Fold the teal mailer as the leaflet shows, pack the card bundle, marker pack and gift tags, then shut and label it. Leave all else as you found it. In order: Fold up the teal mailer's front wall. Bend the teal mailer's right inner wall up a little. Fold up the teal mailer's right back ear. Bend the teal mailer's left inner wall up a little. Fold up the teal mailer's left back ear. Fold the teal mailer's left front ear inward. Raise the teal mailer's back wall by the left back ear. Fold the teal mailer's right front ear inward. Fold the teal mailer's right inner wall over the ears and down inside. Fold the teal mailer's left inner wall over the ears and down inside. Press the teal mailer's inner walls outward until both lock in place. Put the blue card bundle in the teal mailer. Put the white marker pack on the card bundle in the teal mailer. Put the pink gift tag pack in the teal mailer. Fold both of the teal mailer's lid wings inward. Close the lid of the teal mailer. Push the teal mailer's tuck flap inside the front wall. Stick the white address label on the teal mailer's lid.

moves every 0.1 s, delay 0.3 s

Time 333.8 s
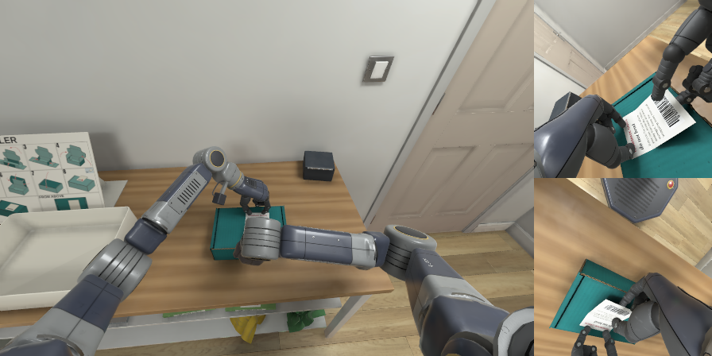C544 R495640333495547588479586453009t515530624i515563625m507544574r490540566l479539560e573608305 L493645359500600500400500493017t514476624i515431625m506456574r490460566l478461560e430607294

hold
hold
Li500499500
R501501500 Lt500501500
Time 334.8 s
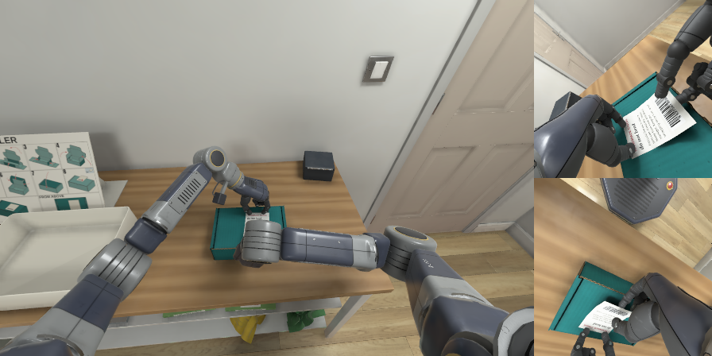C544 R495640333495547588479586453009t515530624i515564625m507544574r490540566l478539560e573608305 L493645359500600500400500493017t515475625i515431625m506456574r490460566l478461560e431607294

R501499493 Li500499500
R501500495 Li500499500
R500500498
Lt500499500
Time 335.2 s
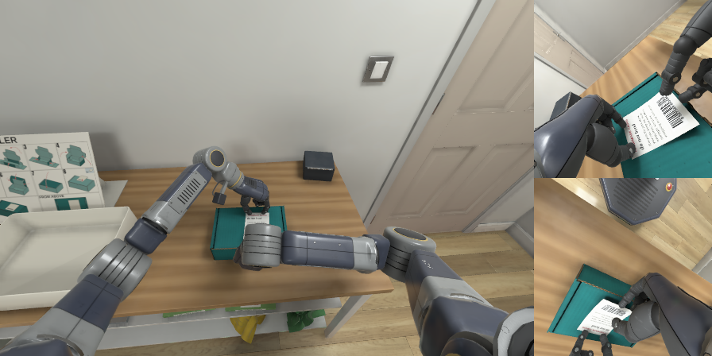C544 R495640330495547588479586453009t515530624i515564625m507544574r490540566l479539560e573609304 L493645359501600500400501493016t515475625i515432626m506456574r490460566l478461560e431607294

Li500500499
R501499498
R507495488 Lt500499499
R515491479
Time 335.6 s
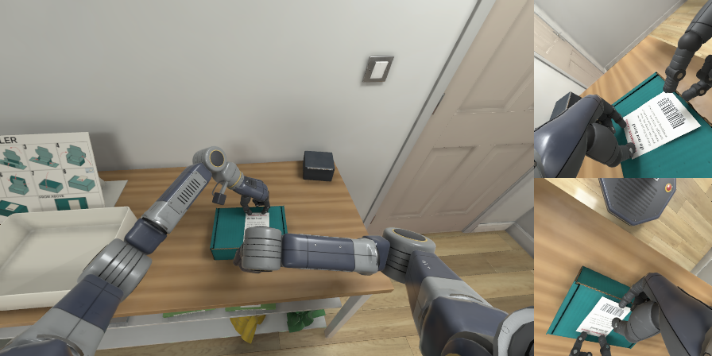C544 R495640329495547588479586453009t515530624i515564625m507544574r490540566l479539560e572609304 L493645359501600500400501493016t515475625i515431626m506456574r490460566l478461560e431607294

R525489483
R533489494 L500503497i500500501
R536489501 L500503491
R536489505 L501503484t500499501
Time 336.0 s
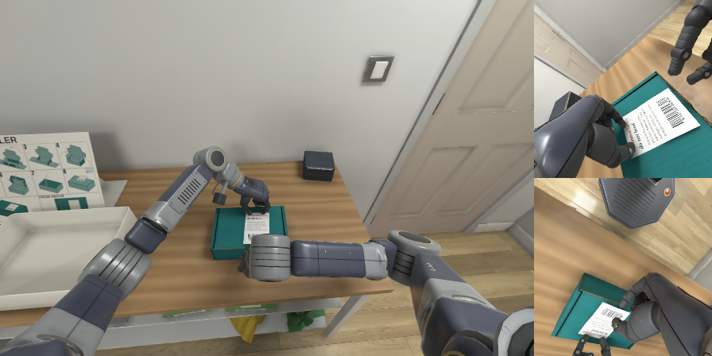C544 R502637323495547588479586453009t515530624i515564625m507544574r490540566l479539560e578610302 L493645359500600500400500493016t515475624i515432625m506456574r490460566l478461560e431607294

R535490507 L500503481t500500501
R534491510 L500503480
R534491513 L500503480e492507491
R533492515 L500502480t501501500
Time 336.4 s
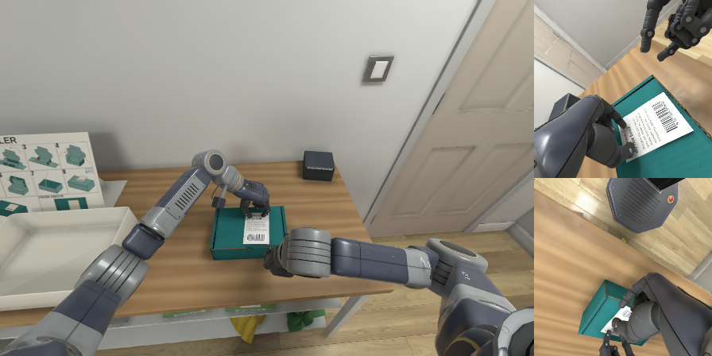C544 R517632325495547588479586453009t515530624i515564625m507544574r490540566l479539560e594607294 L493645354501600501400501493015t514474624i515432625m506456574r490460566l478461560e428610291

R533492516 L500502481t502501500
R531492514 L500501481
R519495508 L500501481
L501500481
